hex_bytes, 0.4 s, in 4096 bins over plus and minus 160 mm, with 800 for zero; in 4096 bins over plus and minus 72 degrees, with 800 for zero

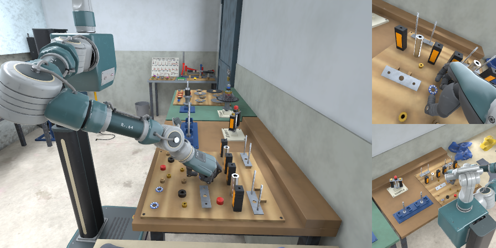R 59 436 590, 2 95 30, 100 -1 -3, 21, tips 17 22 106, 17 72 107, 6 44 75, -10 40 66, -21 39 60. Base. Camera 440, 0 38 92, 100 -1 0

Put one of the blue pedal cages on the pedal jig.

7E480784C800800800C8F800800800800800800800800800800800800800800800800800800
